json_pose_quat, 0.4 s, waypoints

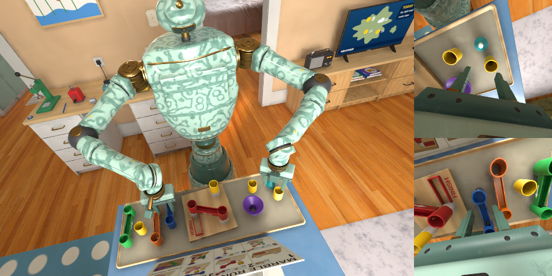R 473 -219 103, 2 -2 -100, 1 -100 2, 42. L 477 211 106, 0 1 -100, 57 82 0, 55. Base. Camera 883 -35 814, -72 4 -69, 18 98 -13
{"right": {"position": [0.473, -0.219, 0.103], "rotation": [0.008, 1.000, 0.005, 0.009], "gripper": 0.042}, "left": {"position": [0.477, 0.211, 0.106], "rotation": [0.003, -0.296, -0.955, -0.002], "gripper": 0.055}, "base": [0.000, 0.000, 0.000]}

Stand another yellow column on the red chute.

{"left": {"position": [0.482, 0.232, 0.103], "rotation": [0.005, -0.284, -0.959, -0.006]}}
